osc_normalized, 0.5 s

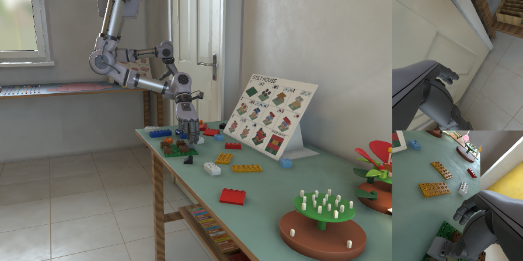R 262 -422 56, -2 0 -100, 15 -99 0, 44, tips 15 17 124, 23 76 125, 5 76 125, -11 40 66, -27 38 59. L 218 358 152, -47 26 -85, -88 -3 48, 96, tips 15 12 123, 26 -105 124, 5 -106 125, -16 -106 122, -39 -101 104. Base. Camera 107 -1673 428, 13 96 -26, 99 -14 0

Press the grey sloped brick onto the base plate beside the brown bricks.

[-0.015, -0.005, -0.134, 0.004, -0.021, 0.000, 0.09, -0.001, 0.001, 0.006, 0.000, 0.000, 0.000, 0.000, 0.000, 0.000, 0.000, 0.000, 0.000, 0.000, 0.000, 0.000, 0.000, 0.000, 0.000, 0.000, 0.000, 0.000, -1.00, 0.000, 0.000, 0.000, 0.000, 0.000, 0.000, 0.000, 0.000, 0.000, 0.000, 0.000, 0.000, 0.000, 0.000, 0.000, 0.000, 0.000, 0.000]
